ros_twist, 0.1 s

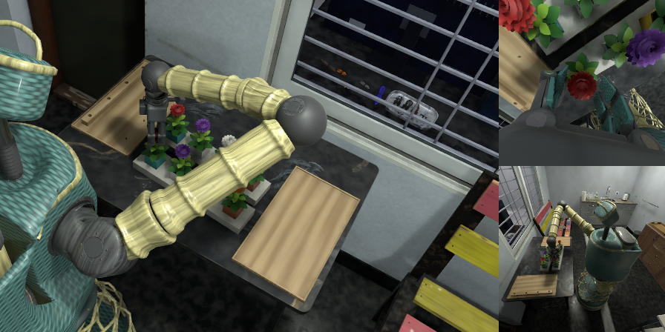R 531 -32 173, 0 1 -100, -80 -60 0, 58. Base. Camera -382 -664 1428, 60 20 -77, 48 -86 15

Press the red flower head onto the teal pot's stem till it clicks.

twist: {linear: {x: 0.000, y: 0.003, z: 0.074}, angular: {x: 0.00, y: 0.00, z: 0.00}}
gripper: {position: 0.058}
cmd_vel: {linear: {x: 0.000, y: 0.000}, angular: {z: 0.00}}
